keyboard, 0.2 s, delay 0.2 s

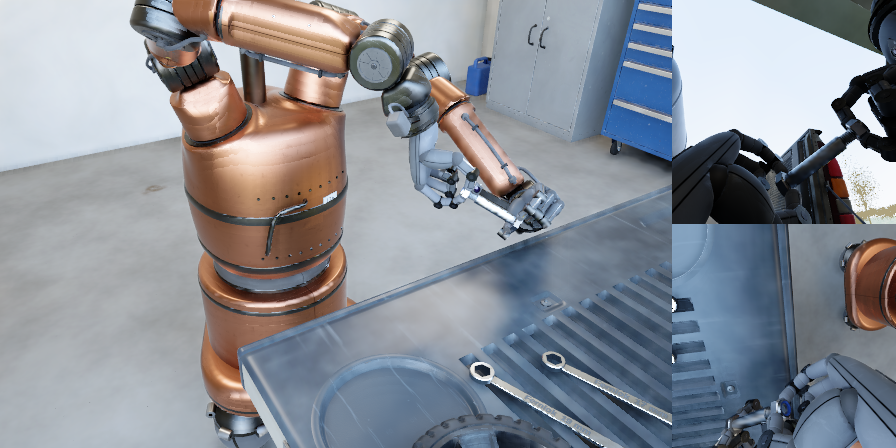R 175 345 634, 84 42 -34, -29 89 36, 6, tips 14 25 90, 15 51 91, 6 38 53, -9 36 47. L 228 372 601, -59 10 -80, -37 85 38, 7, tips 15 -25 90, 16 -52 91, 5 -38 52, -8 -36 47. Camera 1326, 0 52 85, 100 1 0

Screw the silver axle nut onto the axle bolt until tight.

R> s1 i2 e1 l1 x6 L> x7
